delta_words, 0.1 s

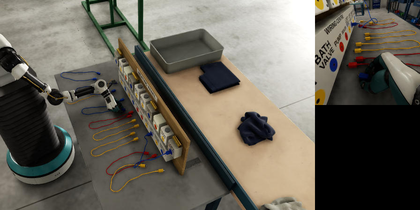R -190 1490 1372, 64 76 8, 11 1 -99, 15, tips 15 25 125, 15 68 125, 6 43 74, -10 40 66, -22 40 59. Base. Camera 1506, 3 72 69, 100 -4 0

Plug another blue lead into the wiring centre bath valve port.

R down 1 near 1 close 1t499500500i500499500m500500500r500500500l500500500
